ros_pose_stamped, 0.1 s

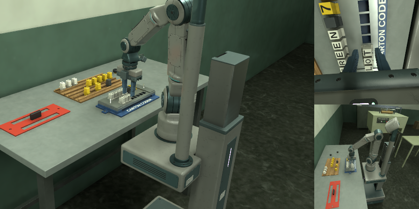R 324 -9 70, 1 0 -100, -100 -1 -1, 36. Base. Camera -621 1141 723, 51 -75 -43, -81 -59 7
pose: {position: {x: 0.3237, y: -0.0085, z: 0.0699}, orientation: {x: -0.710, y: 0.704, z: -0.003, w: 0.003}}
gripper: {position: 0.0357}
base: {forward: 0.0000, left: 0.0000, turn_left: 0.000}

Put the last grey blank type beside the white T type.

pose: {position: {x: 0.3573, y: -0.0234, z: 0.0859}, orientation: {x: -0.710, y: 0.704, z: -0.002, w: 0.003}}
base: {forward: 0.0002, left: 0.0000, turn_left: 0.001}
